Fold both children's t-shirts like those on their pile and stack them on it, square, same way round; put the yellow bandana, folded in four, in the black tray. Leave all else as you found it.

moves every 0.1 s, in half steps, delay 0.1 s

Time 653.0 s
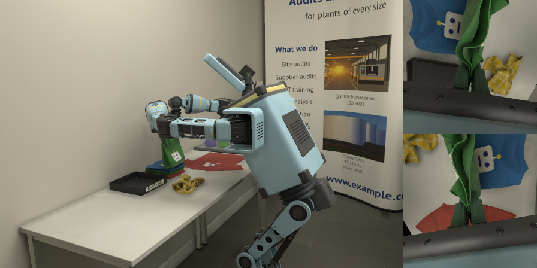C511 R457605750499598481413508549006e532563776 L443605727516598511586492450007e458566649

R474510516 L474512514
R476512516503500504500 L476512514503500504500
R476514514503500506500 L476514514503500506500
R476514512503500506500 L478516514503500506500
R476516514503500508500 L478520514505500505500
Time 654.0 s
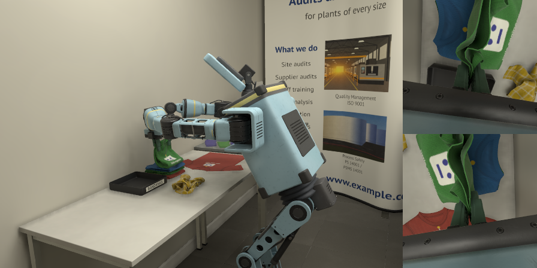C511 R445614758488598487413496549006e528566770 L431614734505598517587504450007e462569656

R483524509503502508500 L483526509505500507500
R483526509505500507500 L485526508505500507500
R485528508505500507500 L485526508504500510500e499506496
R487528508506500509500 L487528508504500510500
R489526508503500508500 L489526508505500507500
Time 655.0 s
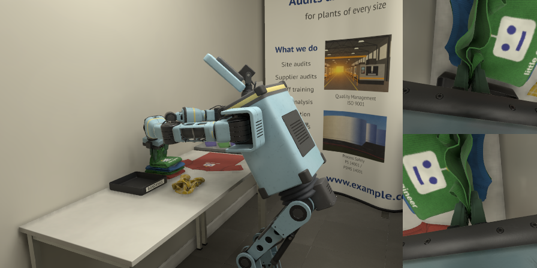C511 R438627762477597493414483549006e528573770 L424627737494597524585517451007e461575656

R496514501500500502500 L496516503500500502500
R498512500500500502500 L498512502
R498508500 L498508500500500502500
L498506500
hold
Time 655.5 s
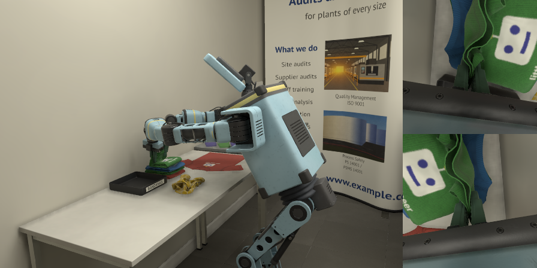C511 R437630762475597494415481549006e528575770 L424630738492597524585519451007e462576656

hold
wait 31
R502502500 L502502498500500498500
R506502497498500498500 L505502495
R509502494497500494500 L509502492497500496500
R511502494497500494500 L511502492495500493500
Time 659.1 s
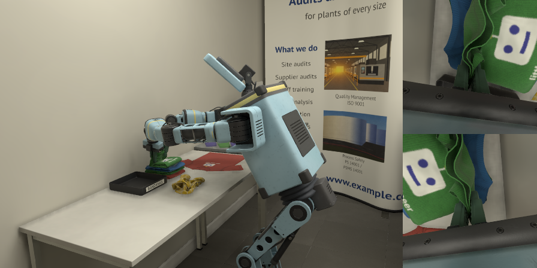C511 R438630761476597493415483549006e528575770 L424630738493597524585518451007e461577655

R513500492497500494500 L513502492495500493500
R513502494497500492500 L515502492495500493500
R511502494497500494500 L513502492
R507500495497500496500 L509502494497500494500
hold
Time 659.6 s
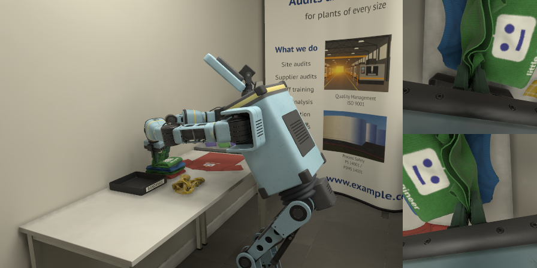C511 R441630760481598491414488549006e529575771 L427630736498598521586512451007e461577655

hold
hold
hold
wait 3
R502496498 L502496500
R504490497e499488504 L504490497
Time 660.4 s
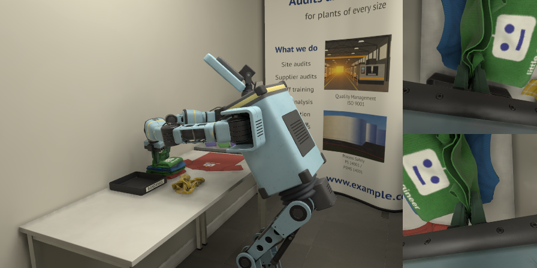C511 R442630759482598490414489549006e529575771 L428630735500598520586510451007e462577655

R506484499 L504484497
R506478497 L506478497
R507472495500500498500 L507472495
R511466494 L509466494
R513464492497500496500 L511464492498500498500
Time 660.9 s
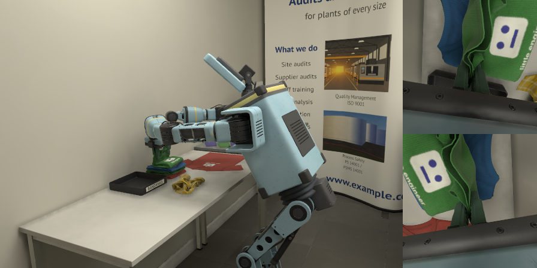C511 R443623758482598490414489549006e530571773 L430624734500598520586510451007e460574653

R515466492497500494500 L515464492497500494500e495478497
R517466491495500493500 L515466492497500492500e497478496
R518464489495500493500 L516466489494500491500e500480500
R520466489494500491500 L518466489494502491500e500482500
R522468488494500491500 L520466489494502491500
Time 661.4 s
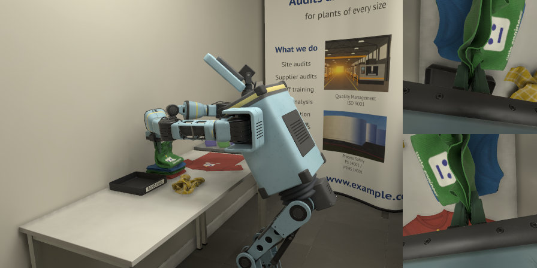C511 R448614756489598486413497550006e530566774 L434614732506598516587503450007e459568652

R522468486494500491500 L520468487495500493500
R522470486496502490500 L522468486495500493500
R524470486497502492500 L522470486497502492500
R526470486 L524470486497502494500
R526470486497500496500 L524470486497500496500
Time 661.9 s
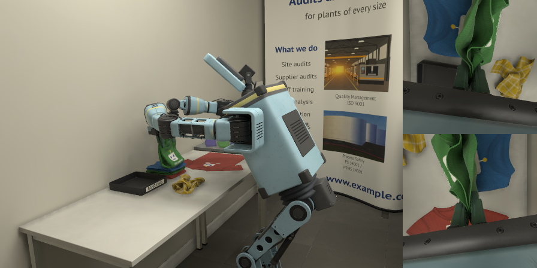C511 R454606752495598483414504551006e532563777 L440606728512598513586496449007e458565650

R528472483497502494500e512482512 L526470486497502496500
R530474483 L528472483497502496500
R530478483497500496500 L529476481497502496500
R530484483497500494500 L530484483497500496500
R530492483497502494500 L528492483497500494500
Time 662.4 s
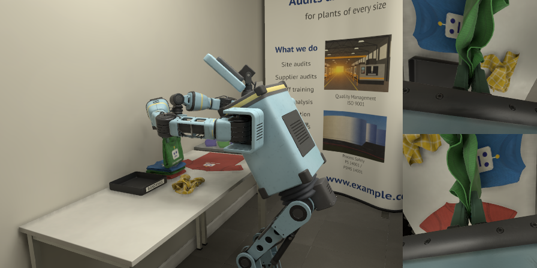C511 R462599748498598481415508551006e536560780 L448599724515598511586492449007e457563645

R526498484497500496500 L524498486497502494500e496498487
R522502488497500496500 L520502487497500494500
R517504491497500494500 L516502489497500496500
R513504492 L513502492
L508502497500500498500
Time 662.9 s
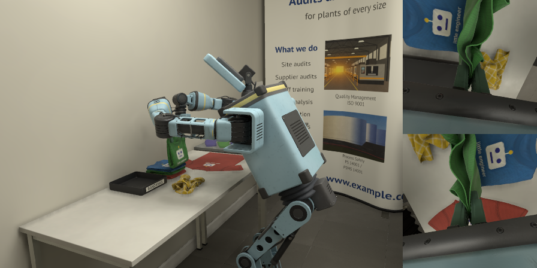C511 R467599744501598479415512551006e538561783 L453599721518598509585489448007e455564642

hold
hold
hold
hold
hold
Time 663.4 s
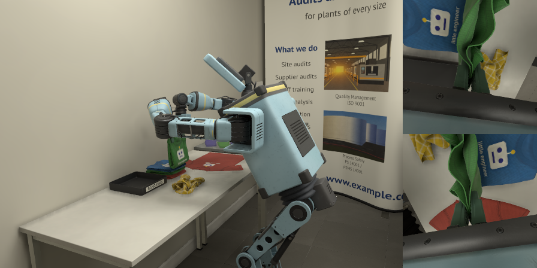C511 R468599744501598479415512551006e538561783 L453600721519598509585488449007e455564642

hold
hold
hold
hold
R498500500 L496500503
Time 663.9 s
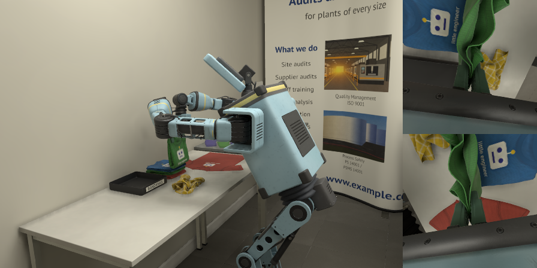C511 R468599744501598479415512551006e538561783 L453600721519598509585488449007e455564642

R494500503 L494500503
R493502505 L493502505
R489504508 L491504508
R487506508 L487506508
R487508508 L485510508
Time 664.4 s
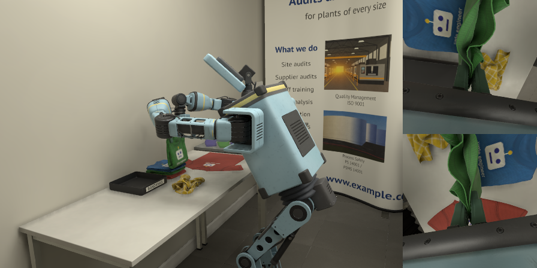C511 R465600746501598479415512551006e536561781 L451600722519598509585488449007e456564644

R487512508 L487514508
R485518508 L487518508
R485520508 L487520508
R485520508 L487520508
R483516509 L483516509
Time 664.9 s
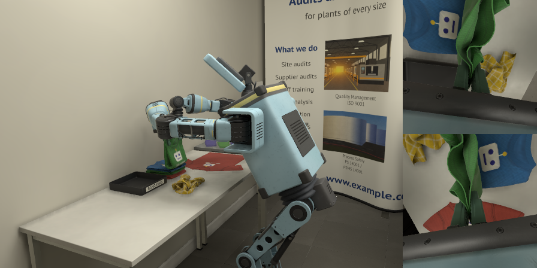C511 R461605748502598479415512551006e534563779 L447605724519598509585488449007e457566647

R482514511500500502500 L479514509500500502500
R480512511 L480512511
R478512514500500502500 L480512513500500502500
R478512512501500504500 L480512513502500502500
R480514511503500504500 L482514511503500504500
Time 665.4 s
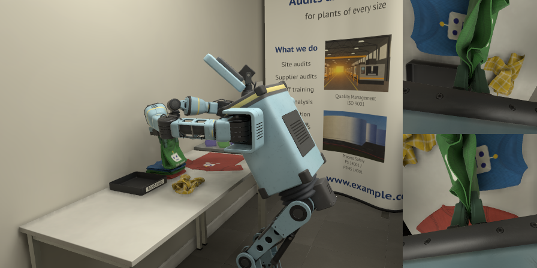C511 R456608751500598480415510551006e532565776 L442608728518598509585490448007e459567652

R482514511 L482516511
R482516511503500504500 L482518511503500504500
R482518511 L484520511
R483518509503500504500e494500491 L483518509503500504500
R483518509503502504500 L483518509
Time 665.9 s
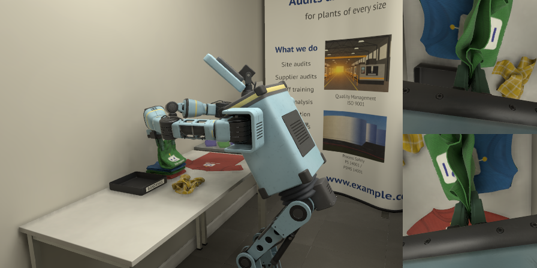C511 R451613754497598482414507551006e529566773 L437613730515598511585493448007e461568655

R483518509503502504500 L483520509503500504500
R485522508503500504500 L487522510503500506500
R485522508503500506500 L487522508503500506500
R487522508503500508500 L487522508503500506500
R487524508503500508500 L487524508503500506500
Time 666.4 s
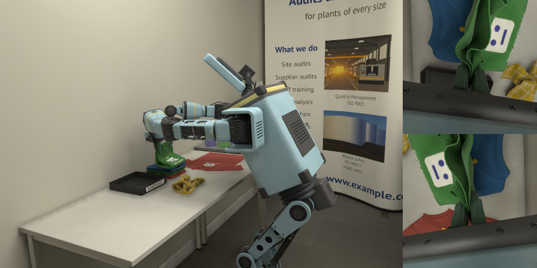C511 R447618756492598484415502552006e528568771 L433619733511598514586498448007e462571657

R489524508503500506500 L487524508503500508500
R489524506503500506500 L489524506505500505500
R491522506503500506500 L491522506505500505500
R491522506503500504500 L492522503
R492520503503500504500 L495520505503500504500e500502500
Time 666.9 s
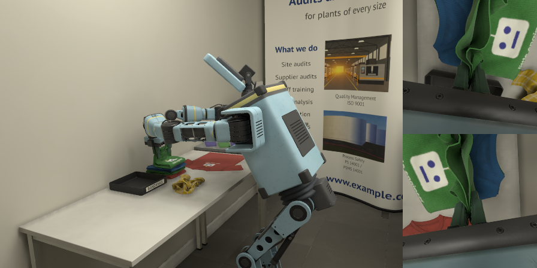C511 R444625758488598487415496552006e528571771 L430625734505598517585504448007e462574657

R494518501 L495520505
R496516503 L494516503501500504500
R496516503500500502500 L498514500
R498510502 L498510500502500502500
R498506502502500502500 L498508500
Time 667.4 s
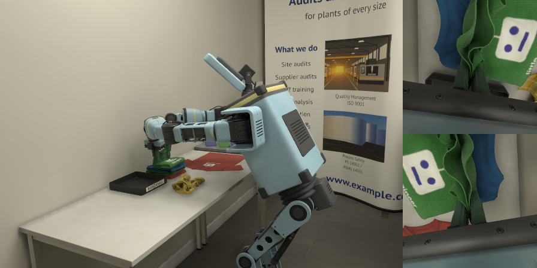C511 R443629758486598488415494552006e528574771 L429629735503598518585507448007e462575656

R500504500
L500502500
hold
hold
hold
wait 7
